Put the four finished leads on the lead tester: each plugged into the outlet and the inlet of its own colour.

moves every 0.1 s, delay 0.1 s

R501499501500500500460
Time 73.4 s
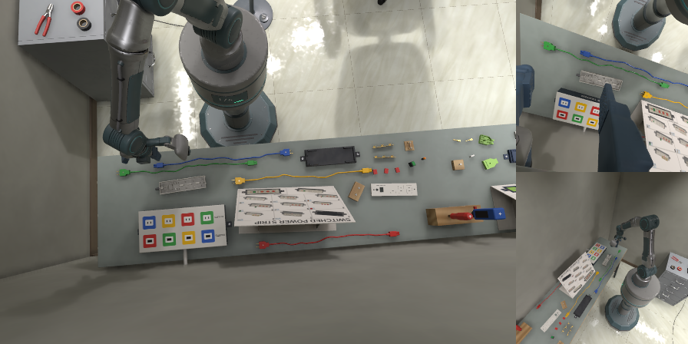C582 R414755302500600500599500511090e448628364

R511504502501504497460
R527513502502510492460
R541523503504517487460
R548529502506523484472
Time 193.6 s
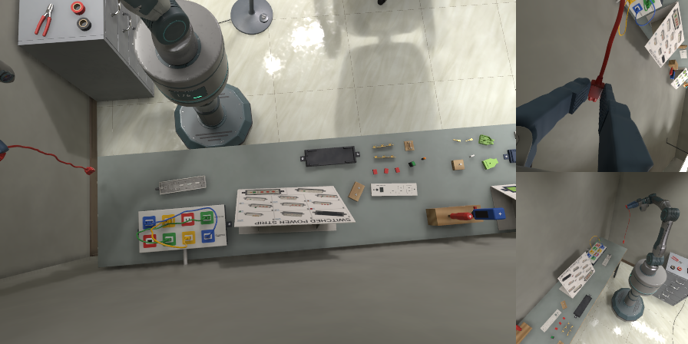C582 R360662285555544429579498561019e399623388

hold
hold
hold
hold
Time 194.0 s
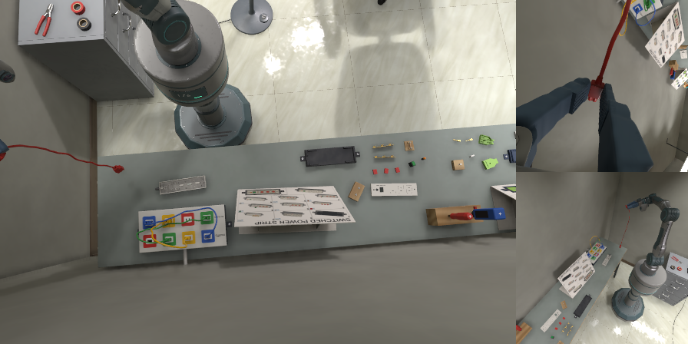C582 R360662285555544429579498561019e399623388

hold
hold
hold
hold
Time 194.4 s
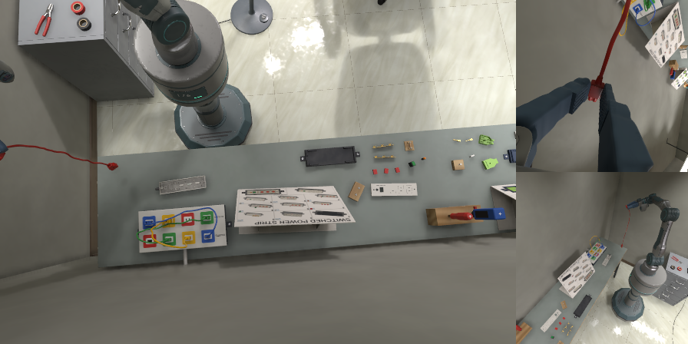C582 R360662285555544429579499561019e399623388

R505516504502501497500
R510534507505501493500
R518549509506502491500
R525552510506503493500
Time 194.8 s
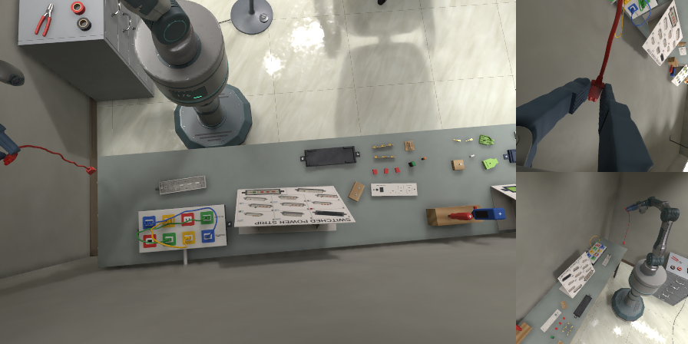C582 R364677287558542430580488559019e399623388

R536552511505503495500
R544548512505502497500
R550543512505500499500
R553538512504498501500
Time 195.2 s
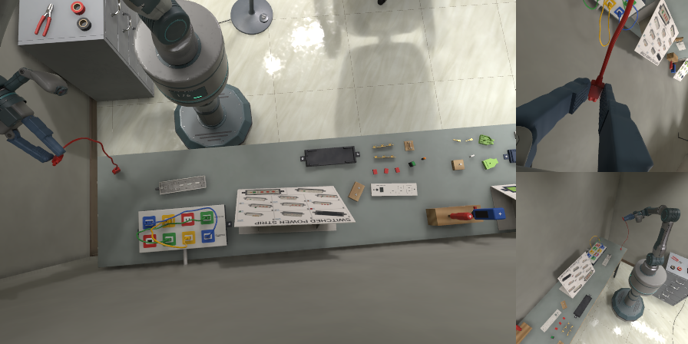C582 R382696291558544431581481556019e405621390

R556533512503497503500
R558530512502495504500
R560528512502494505500
R560528512502492506500
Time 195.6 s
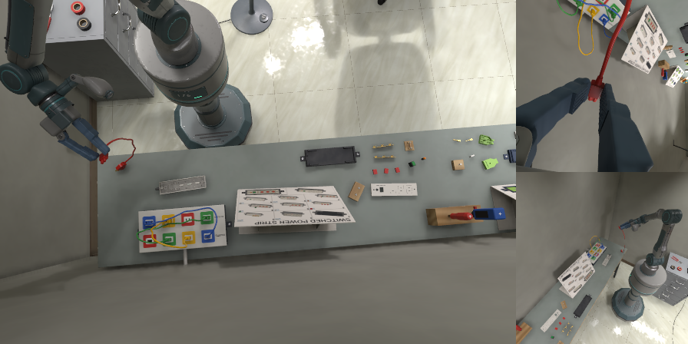C582 R405709295559550436578484560019e413619394

R560529512502491506500
R559531512502490506500
R557534512503489506500
R555537512504488507500
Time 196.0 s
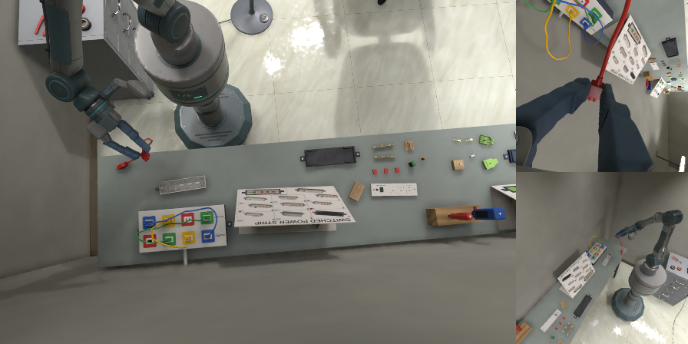C582 R425721299562556445572489569019e418619394

R553540512504487507500
R551542511504487507500
R549544511505486507500
R548547511505486508500
